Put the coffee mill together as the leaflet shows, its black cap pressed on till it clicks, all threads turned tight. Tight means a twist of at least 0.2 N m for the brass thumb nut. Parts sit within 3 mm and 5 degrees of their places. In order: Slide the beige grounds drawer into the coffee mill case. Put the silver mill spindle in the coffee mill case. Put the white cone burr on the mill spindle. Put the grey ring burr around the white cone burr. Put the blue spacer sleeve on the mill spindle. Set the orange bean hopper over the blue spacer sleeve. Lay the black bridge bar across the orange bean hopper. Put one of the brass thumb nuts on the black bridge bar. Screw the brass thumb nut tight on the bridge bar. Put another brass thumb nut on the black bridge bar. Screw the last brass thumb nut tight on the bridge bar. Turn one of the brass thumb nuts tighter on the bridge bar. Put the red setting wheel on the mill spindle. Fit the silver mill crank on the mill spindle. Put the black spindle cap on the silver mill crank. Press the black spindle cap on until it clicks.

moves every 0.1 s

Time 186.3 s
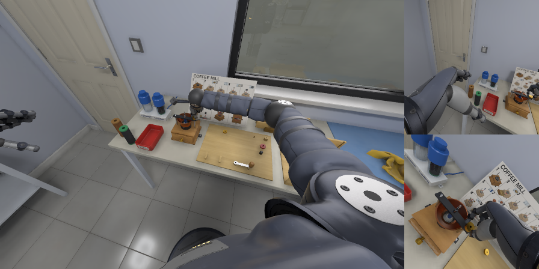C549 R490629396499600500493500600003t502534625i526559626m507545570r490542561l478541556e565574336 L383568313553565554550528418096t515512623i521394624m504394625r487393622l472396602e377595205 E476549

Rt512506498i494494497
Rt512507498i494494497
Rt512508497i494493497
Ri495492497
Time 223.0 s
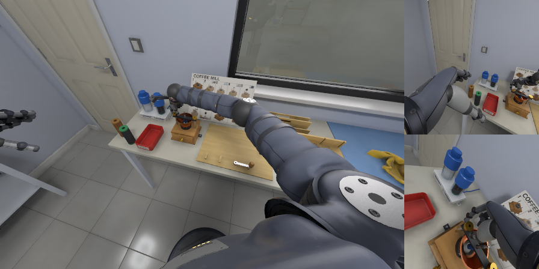C549 R462628404500600500474500596002t502535624i531560625m507545570r490542561l479541556e537573337 L383568313553565554550528418096t515512623i521394624m504394625r487393622l472396602e377595205 E476549

Rt508505500i494492498
hold
Rt509505499i495493497
Rt510505498i494493497
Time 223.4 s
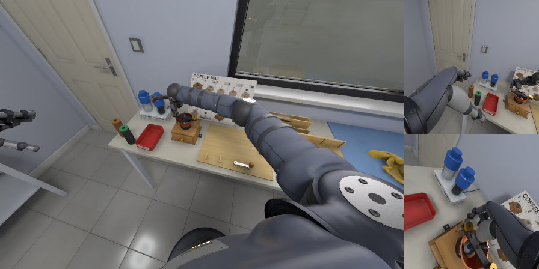C549 R462628404500600500474500596003t504535624i527561626m507545570r490542561l479541556e537573337 L383568313553565554550528418096t515512623i521394624m504394625r487393622l472396602e377595205 E476549

Rt511505498i493493497
Rt512506498i493492497
Rt511507498i493491497
Rt510508497
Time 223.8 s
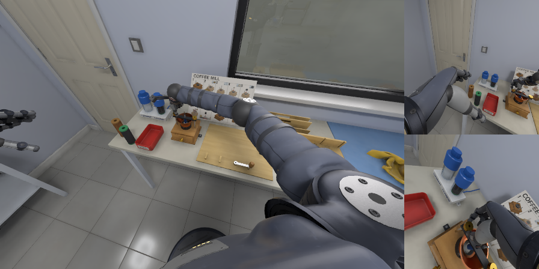C549 R462628404500600500474500596009t511531624i519564626m507545570r490542561l479541556e537573337 L383568313553565554550528418096t515512623i521394624m504394625r487393622l472396602e377595205 E476549

hold
Rt504498500i498501500
Rt503495500i499504500
Rt501495500i499505500
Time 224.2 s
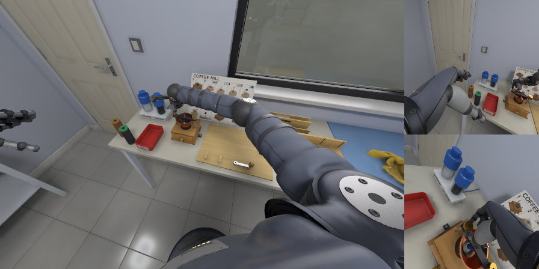C549 R462628404500600500474500596012t516528624i515566626m507545570r490542561l479541556e537573337 L383568313553565554550528418096t515512623i521394624m504394625r487393622l472396602e377595205 E476549

Rt496497500i504503500
Rt488501500i511499500
Rt484505500i515495500
Rt486507500i513493500
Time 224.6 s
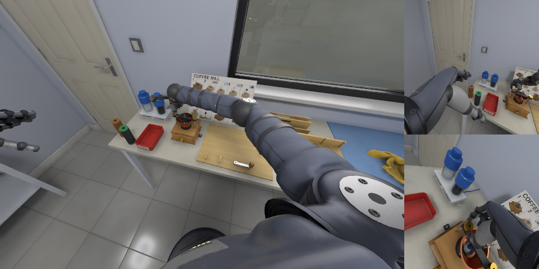C549 R462628404500600500474500596014t507527624i525567626m507545570r490542561l479541556e537573337 L383568313553565554550528418096t515512623i521394624m504394625r487393622l472396602e377595205 E476549

Rt494509499i505492499
Rt503510499i498491498
Rt508511499i494489497
Rt509506500i494491498
